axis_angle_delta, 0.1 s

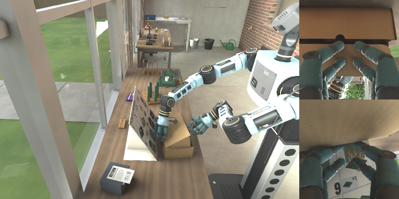R 615 32 89, 19 40 -89, -23 90 36, 16, tips 18 -16 131, 19 17 131, -19 16 131, -19 -16 131. L 416 -9 123, 75 10 -66, -13 99 0, 17, tips 19 16 131, 19 -17 131, -19 -16 131, -19 16 131. Base. Camera 657 891 864, 2 -86 -51, -100 -3 2

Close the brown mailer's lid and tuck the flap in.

right position: -0.1 0.0 -0.1; rotation: 0.10 0.88 -0.46 0.3; gripper: 1.6; thumb: 0.0 0.0 0.0; index: 0.0 -0.1 0.0; middle: 0.0 0.0 0.0; ring: 0.0 0.0 0.0
left position: 1.0 0.2 -0.1; rotation: -0.24 -0.95 0.18 0.7; gripper: 1.7; thumb: 0.0 -0.1 0.0; index: 0.0 0.0 0.0; middle: 0.0 -0.3 0.0; ring: 0.0 0.1 0.0
base: 0.0 0.0 0.0
